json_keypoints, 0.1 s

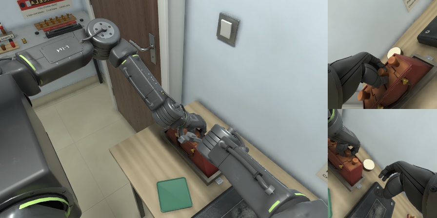R 504 -149 992, 0 0 -100, 98 18 0, 29, tips 12 18 104, 20 61 106, 5 60 105, -9 34 55, -18 32 50. L 539 5 908, 8 1 -100, -98 16 -8, 9, tips 12 -28 104, 20 -50 105, 5 -49 105, -8 -36 47, -18 -35 43. Base. Camera 170 -336 1550, 40 58 -71, 81 -59 -3
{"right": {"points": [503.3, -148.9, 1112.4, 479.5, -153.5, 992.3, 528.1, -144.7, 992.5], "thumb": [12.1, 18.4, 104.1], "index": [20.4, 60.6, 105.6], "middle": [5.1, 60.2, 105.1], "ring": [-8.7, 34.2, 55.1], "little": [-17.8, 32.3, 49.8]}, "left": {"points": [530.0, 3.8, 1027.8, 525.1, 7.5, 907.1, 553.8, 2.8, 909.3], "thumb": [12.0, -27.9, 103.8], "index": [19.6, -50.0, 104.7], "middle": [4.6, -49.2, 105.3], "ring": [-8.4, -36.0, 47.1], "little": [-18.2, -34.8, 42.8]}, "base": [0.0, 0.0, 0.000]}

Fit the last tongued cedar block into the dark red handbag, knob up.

{"right": {"points": [503.1, -148.7, 1112.5, 479.2, -153.3, 992.4, 528.0, -144.5, 992.6], "thumb": [12.3, 19.1, 104.1], "middle": [5.1, 60.3, 105.1], "ring": [-8.8, 33.9, 54.3], "little": [-18.2, 32.5, 49.1]}, "left": {"points": [529.8, 3.8, 1028.4, 525.4, 7.4, 907.7, 553.3, 2.9, 909.8], "thumb": [12.0, -26.9, 103.8], "index": [19.6, -51.0, 104.7], "middle": [4.6, -50.2, 105.3], "ring": [-8.5, -35.8, 47.0], "little": [-17.9, -34.8, 42.7]}, "base": [0.0, -0.2, 0.000]}
